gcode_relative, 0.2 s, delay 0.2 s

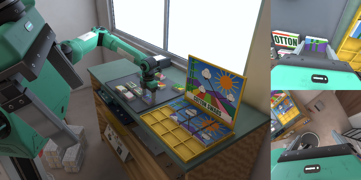R 408 -297 520, 35 19 -92, 30 -95 -8, 110. L 435 472 32, 0 0 -100, 66 -76 0, 76. Base. Camera 537 -505 673, -15 84 -51, 99 15 -5

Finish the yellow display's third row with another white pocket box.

T2 G91 G1 X1.0 Y-0.5 Z11.3 A-0.2 B0.0 C0.0 S72.0
